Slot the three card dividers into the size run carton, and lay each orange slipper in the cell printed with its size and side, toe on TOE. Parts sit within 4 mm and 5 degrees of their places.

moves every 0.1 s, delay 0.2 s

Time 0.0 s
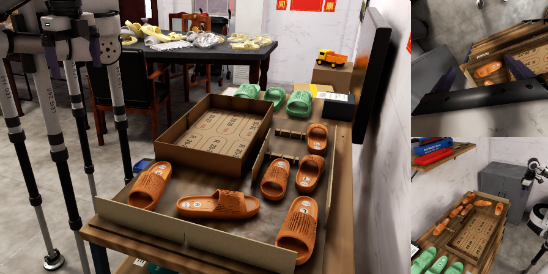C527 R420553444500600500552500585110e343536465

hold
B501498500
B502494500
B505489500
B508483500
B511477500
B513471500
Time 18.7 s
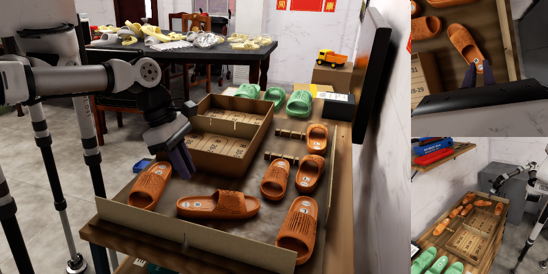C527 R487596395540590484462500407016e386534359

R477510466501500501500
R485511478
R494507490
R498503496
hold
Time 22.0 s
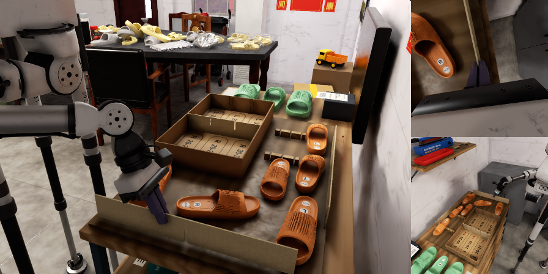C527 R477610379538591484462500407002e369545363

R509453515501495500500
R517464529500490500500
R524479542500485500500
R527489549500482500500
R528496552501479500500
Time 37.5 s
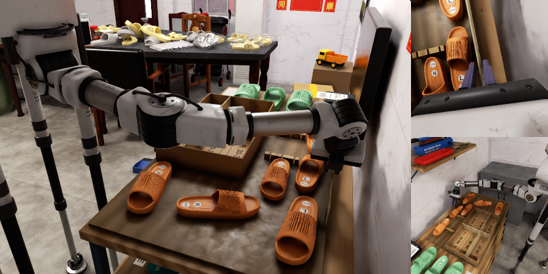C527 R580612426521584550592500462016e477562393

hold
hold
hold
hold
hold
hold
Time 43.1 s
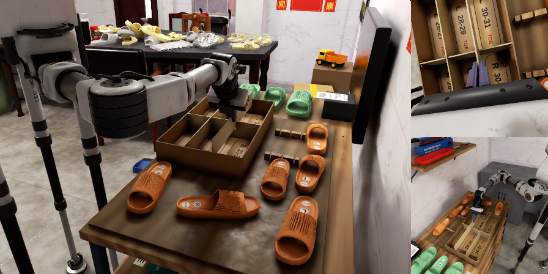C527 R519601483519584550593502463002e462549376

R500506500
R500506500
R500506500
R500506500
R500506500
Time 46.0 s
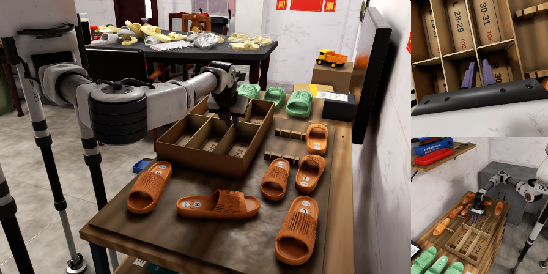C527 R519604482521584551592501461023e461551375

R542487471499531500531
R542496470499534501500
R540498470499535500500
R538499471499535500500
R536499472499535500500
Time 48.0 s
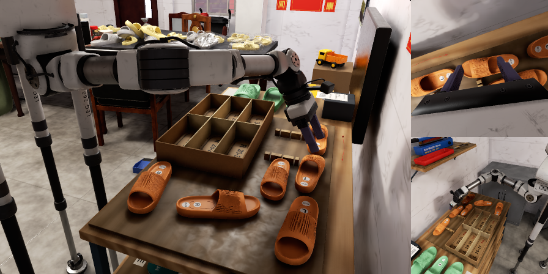C527 R573602441544587477454499411075e479537397

R504524506
R502526502
R500525500
R500521500
R500516500
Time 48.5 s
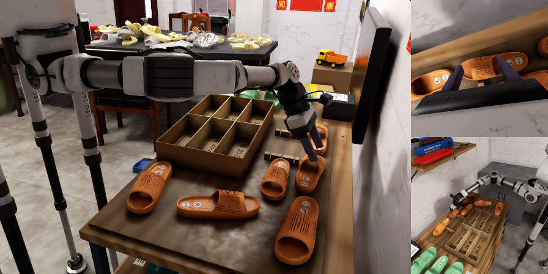C527 R575610442544587477454499411075e481542399

R500511500
R500505500
hold
hold
R500500500500500500472
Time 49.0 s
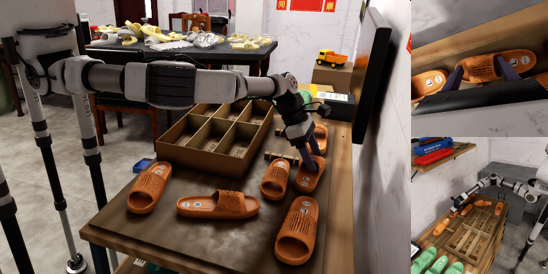C527 R575617442544587477454500411075e482546399

hold
hold
hold
hold
hold
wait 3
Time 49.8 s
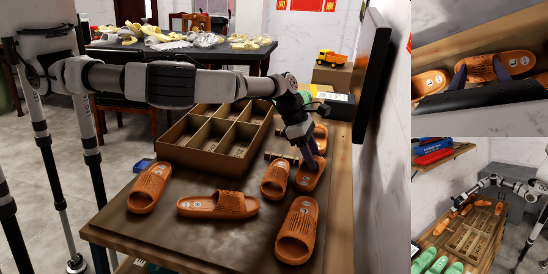C527 R574617442544587477454500411055e482546399

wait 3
R500488500
R500474500500499500500
R499457502500497500500
R496450505500494500500
R489453516500483500500
R481464526500473500500
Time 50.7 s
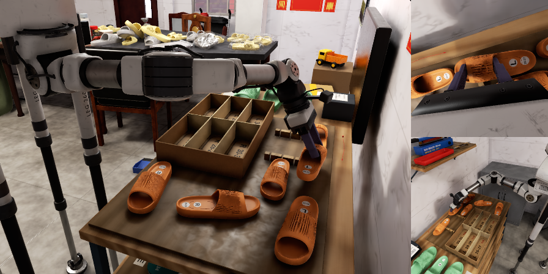C527 R574605443545587478456500410055e480541398

R475478534500467501500
R473488536500466501500
R472496536501465501500
R472499535501465501500
R473500534500466501500
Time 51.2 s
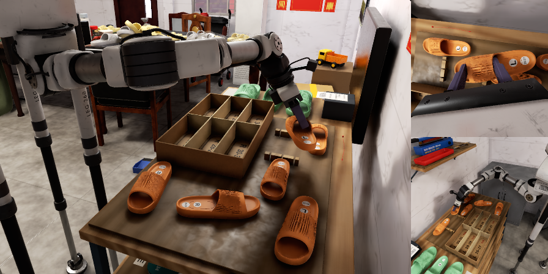C527 R564591457550587501504499400055e474533391

R474500533500466500500
R474501532500466500500
R473501530501466501500
R473501530500465501500
R474501530500465501500
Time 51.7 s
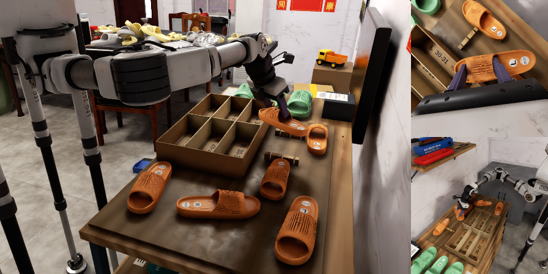C527 R550591474541587529559500419055e470538386

R473501530500465500500
R473500529500466500500
R473500527500466500500
R473500528500466501500
R472500527500465501500
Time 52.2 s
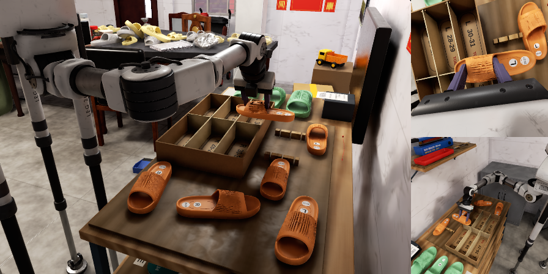C527 R536591488517587547594500467055e473546387

R472500527500465500500
R472500527500466500500
R471500527500466500500
R470500527500466500500
R470500528500466500500
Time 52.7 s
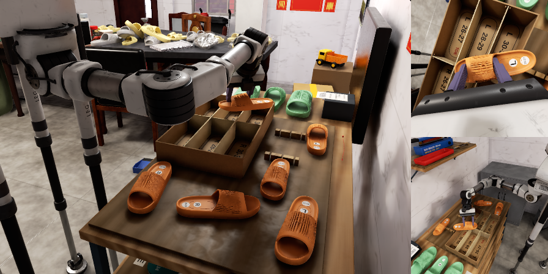C527 R522591502487587548597500526055e481551397

R469501529500466500500
R468502530500466500500
R467505530500467500500
R469508529500469500500
R476511523500476500500
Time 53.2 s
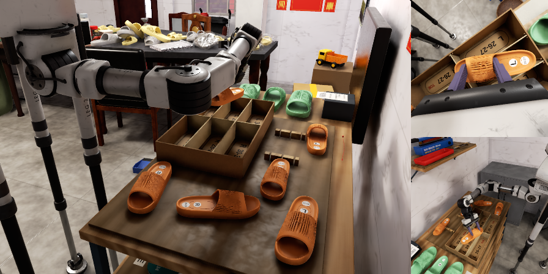C527 R507592516462587533565500576055e489554415

R484511515500484500500
R492507507500492500500
hold
hold
hold
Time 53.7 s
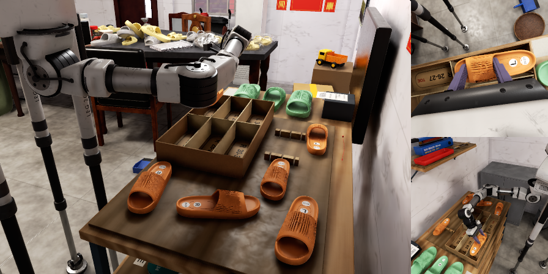C527 R498596525454587519538500592055e493556430

R501507497501499501500
R501514495
R501524495500499501500
R500529497
R500531499
R500530500
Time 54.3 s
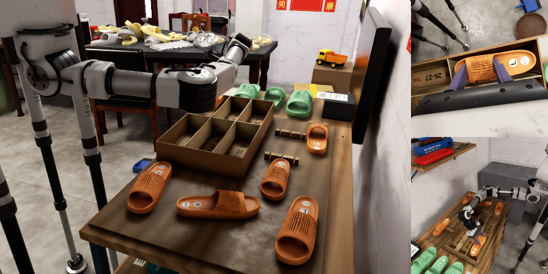C527 R498603523453586519537500593055e493559429

R500524500
R500518500
R500509500
R500503500
hold
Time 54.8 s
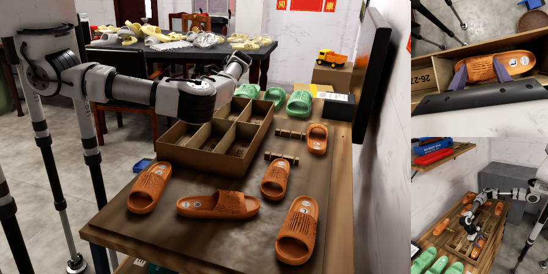C527 R498615523453586519537500593055e492566428

hold
R500500500500500500511
hold
hold
hold
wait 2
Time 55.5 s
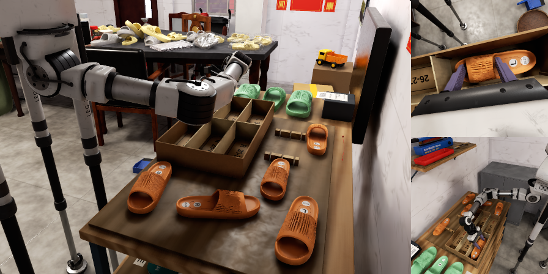C527 R498615523453586519537499593066e492566428

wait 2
R500488500500500500510
R501475499500501500500
R503461494500505499500
R507458487499511499500
R513466475498520498500
R518481465497528496500
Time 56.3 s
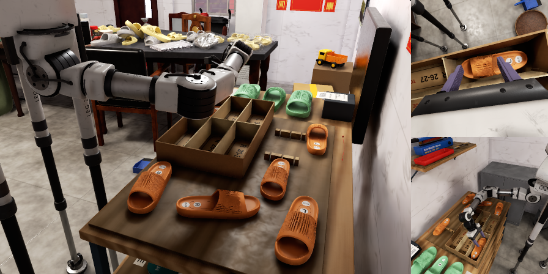C527 R498607522454586520539499592076e492562427

R520492460497532496500
R519497460497533496500
R519499462496533497500
R518500463495533497500
R518500465495533498500
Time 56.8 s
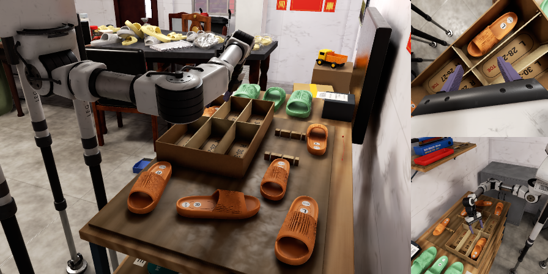C527 R507597504474590535580499560076e485555405

R517501465494533498500
R517501465494533499500
R516501466494533499500
R516500466495533500500
R515500466494533501500
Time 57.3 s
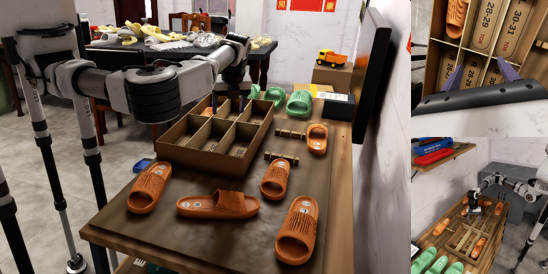C527 R515597488495594535599500512076e475547389

R515500466494533501500
R515500466494533502500
R514500465495533502500
R513500465495533503500
R513500465496533503500
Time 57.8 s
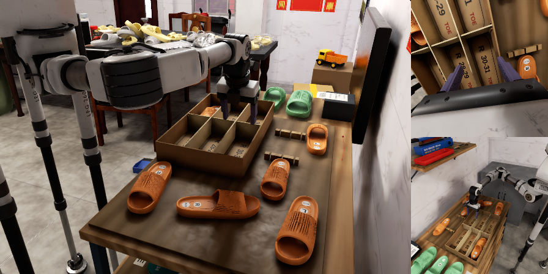C527 R523597471511597523590500456076e467538382

R513500465496533504500
R513500464497533504500
R513499464497533505500
R513500463498533505500
R513501463498533505500
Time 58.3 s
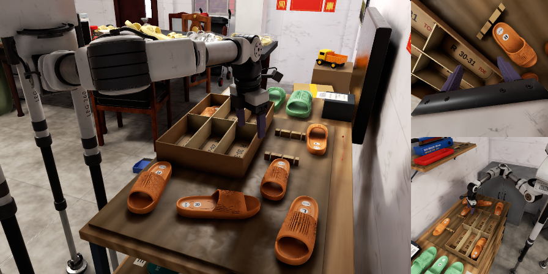C527 R530597452513599508546501411076e463531380

R513502461499533505500
R514503460499532505500
R514506459500531505500
R514509461500530505500
R511512469501523504500
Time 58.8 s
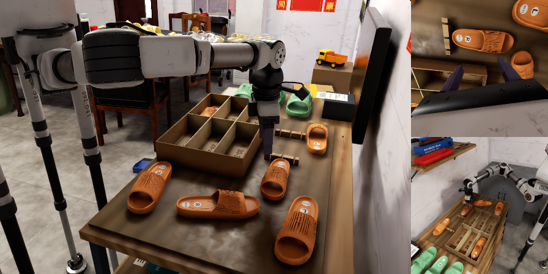C527 R537598432505600500490500400076e461529380

R507513480500516502500
R503508491500508501500
R501503497
hold
hold
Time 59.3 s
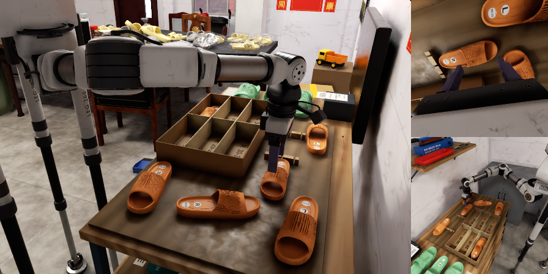C527 R541603421500600500460500408076e462532379

R503508505
R505516509
R504523508
R502525503
R500524500
R500521500
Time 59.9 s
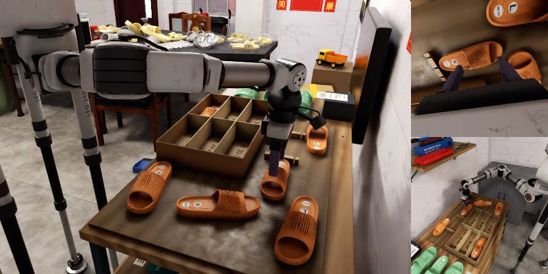C527 R542609423500600500461500408076e464534381

R500515500
R500510500
R500504499
hold
hold
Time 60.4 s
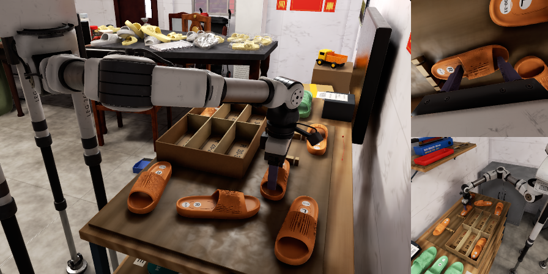C527 R542618423500600500461500408076e465539380

hold
R500500500500500500471
hold
hold
hold
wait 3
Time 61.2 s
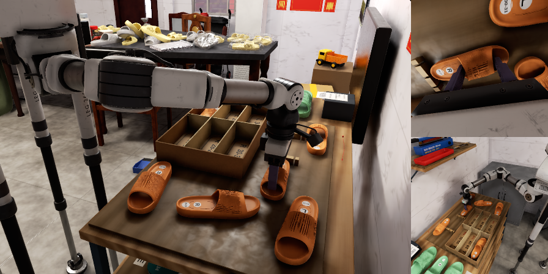C527 R542618423500600500461500408066e465539380

hold
hold
R500500500500500500504
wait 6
R500488500
R500474501
R499457501
R495451504
R485453512
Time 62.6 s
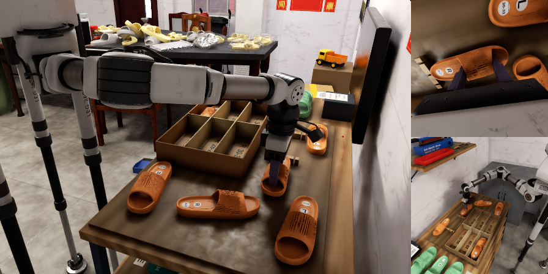C527 R542614423500600500461500408055e465537380

R473462521
R463476528
R458487532
R455496534501499501500e489499492
R455499535e493509491
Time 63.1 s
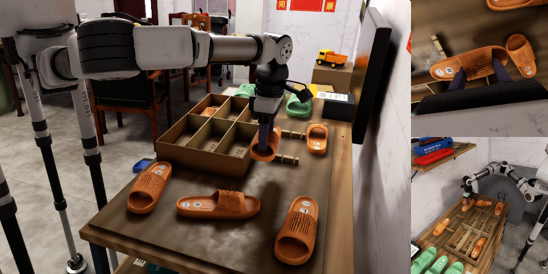C527 R533593430501600500461500408055e459524379

R455501535e496507494
R455500535500500500500e497497499
R454500535
R454501535e504502502
R455502535e510511503
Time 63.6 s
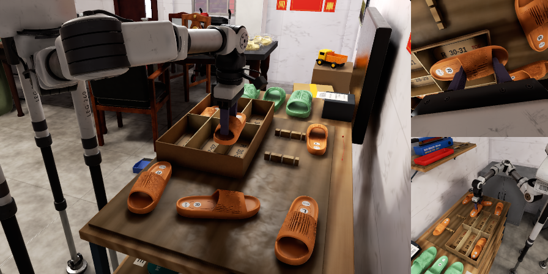C527 R510592448500600500462500408055e455524377

R456504534e513509506
R458507533
R461509531
R470512523
R481512514
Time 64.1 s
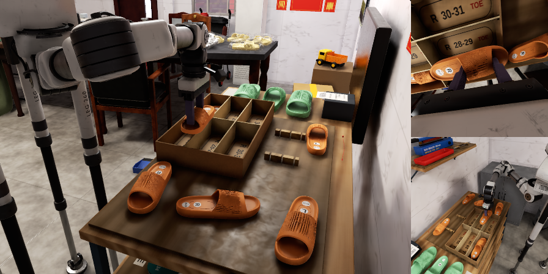C527 R488593464501600500462500408055e459524380

R491508506
R497503503
hold
hold
hold
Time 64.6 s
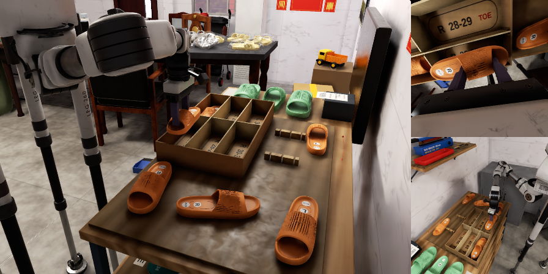C527 R479598471500600500462500408055e464524384

R502506499
R503514498501499501500
R502524498
R501529498
R500531500
R500530500
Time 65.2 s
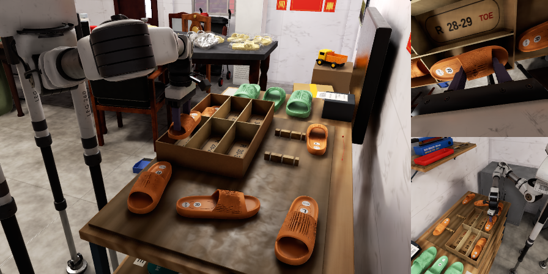C527 R479601471499600501462500407055e465527383

R500524500
R500517499
R500509500
hold
hold
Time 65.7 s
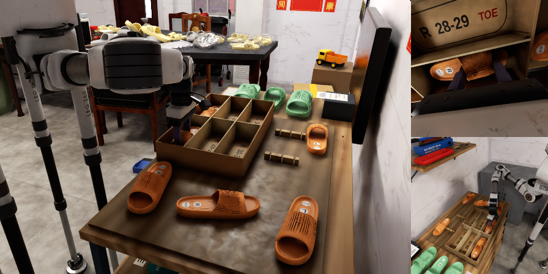C527 R479616471499600501462501407055e468533384

R500501500500500500511
hold
hold
hold
hold
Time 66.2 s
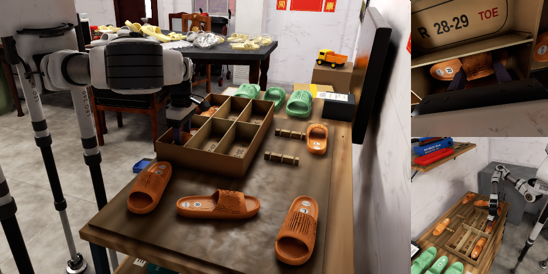C527 R479617471500600500462500407061e468533385

hold
R500487500500500500513
R501473499500501500500
R504460493500504499500e484482491
R508456485499507498500e477480485
R515465469498513496500
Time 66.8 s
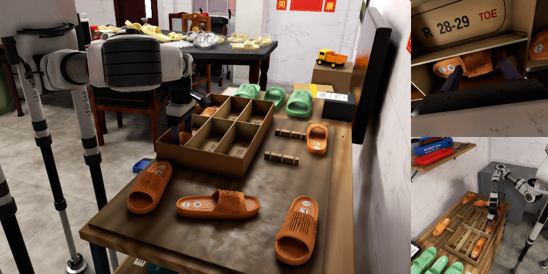C527 R479612471500600501462500407079e467531384

R522478455496519494500e464486477
R526490446495524493500e466504474
R527496445494526493500e471508478
R526499444493528493500e474500484
R526499443491529493500e478490491
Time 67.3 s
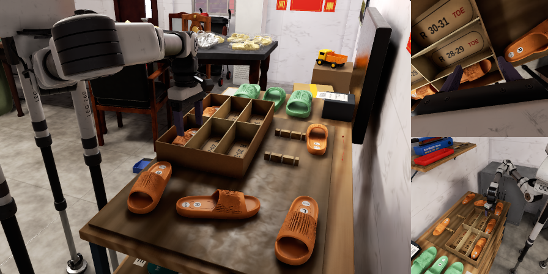C527 R488597454507600495440501420079e452524374

R525499443490529494500e485498492
R525500444490529495500e492510492
R525501444490528496500
R524501445490527496500
R522504446491524497500
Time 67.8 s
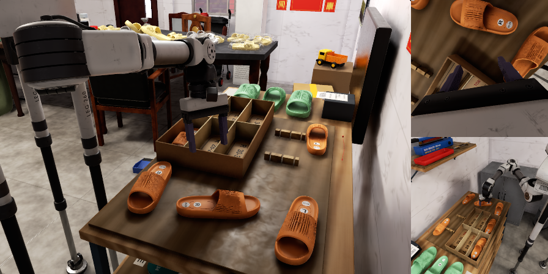C527 R501597426510597477409500459079e442526368

R520507451492521498500
R515511463494515500500
R511511477496510500500
R505508490
hold
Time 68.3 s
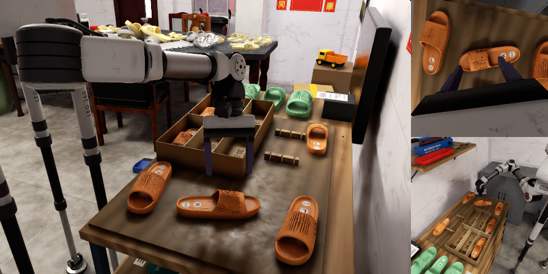C527 R511600401501592461400500497079e443526368

hold
hold
hold
hold
hold
R501500501
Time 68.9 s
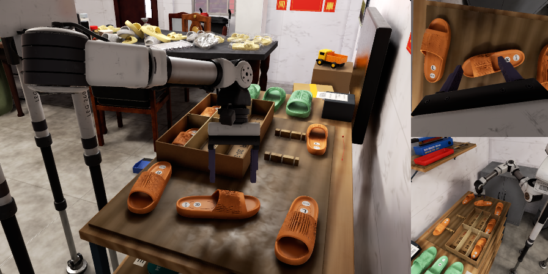C527 R512602398500591460400500501079e443527368

hold
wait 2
R499514500
R500528500499499500500
R500534500
R500528500
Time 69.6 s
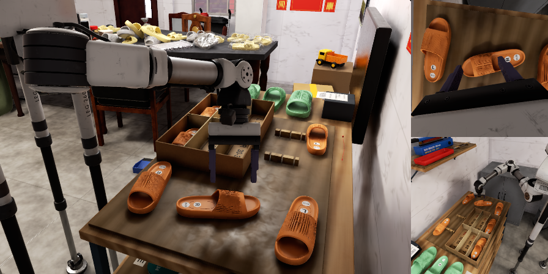C527 R513603399500591460400500501079e444528368

R500519500
R500513500
R500507500
hold
hold
